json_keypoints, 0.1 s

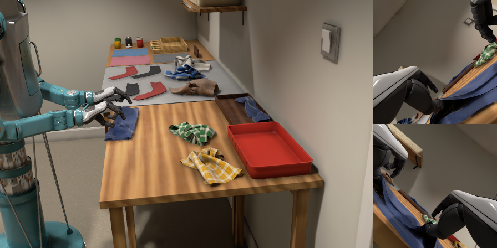R 434 -90 47, 78 4 -62, 62 4 79, 11, tips 15 28 124, 15 65 125, 7 43 74. L 471 88 47, 79 -4 -62, -61 3 -79, 11, tips 15 -28 124, 15 -66 125, 6 -43 74. Base. Camera 414 -1583 603, 17 92 -37, 98 -19 -3
{"right": {"points": [339.8, -95.5, 121.0, 424.3, -90.8, 34.5, 443.6, -89.4, 59.0], "thumb": [15.5, 28.0, 124.0], "index": [15.1, 65.3, 125.4], "middle": [6.6, 43.2, 74.2]}, "left": {"points": [376.6, 92.9, 120.9, 461.4, 88.7, 34.8, 480.7, 87.9, 59.4], "thumb": [14.8, -28.2, 124.3], "index": [15.2, -65.9, 125.1], "middle": [6.4, -43.1, 74.2]}, "base": [0.0, 0.0, 0.000]}

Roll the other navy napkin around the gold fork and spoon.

{"right": {"points": [329.8, -96.4, 120.0, 414.2, -91.8, 33.4, 433.6, -90.4, 58.1], "thumb": [15.3, 28.2, 124.0], "index": [14.9, 65.2, 125.4], "middle": [6.5, 43.1, 74.3]}, "left": {"points": [365.5, 92.8, 120.9, 450.3, 88.7, 34.6, 469.8, 87.9, 59.6], "thumb": [14.8, -28.3, 124.2], "index": [15.1, -65.8, 125.1], "middle": [6.3, -43.2, 74.4]}, "base": [0.3, 0.0, 0.000]}
